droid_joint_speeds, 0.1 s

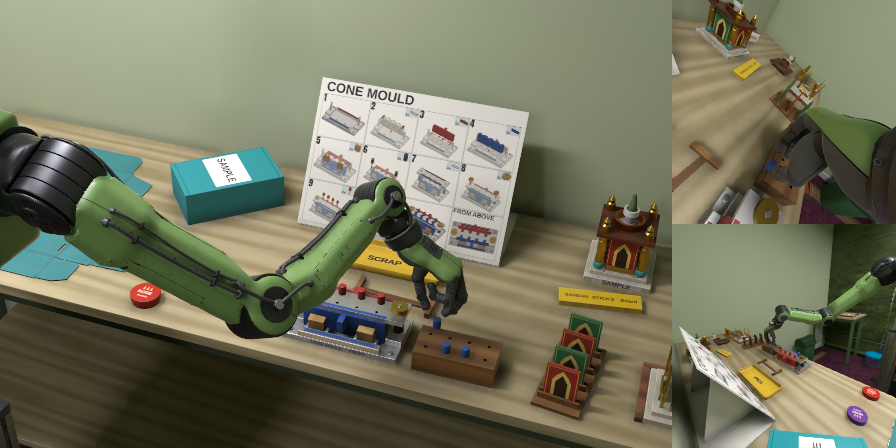R joints 25 40 76 -92 62, 503 -555 90, -8 -3 -100, 20 -98 1, 20, tips 15 29 124, 24 64 126, 6 64 126, -10 40 66. Torso joints 719. Base. Camera -752 -995 1180, 73 37 -57, 45 -89 1

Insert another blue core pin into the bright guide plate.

[-0.03, -0.06, -0.18, 0.20, 0.04, 0.79, 0.000, 0.000, 0.000, 0.000, 0.000, 0.000, 0.000, 0.000, 0.000, 0.000, 0.000, 0.000, 0.000, 0.000, 0.000, 0.00]
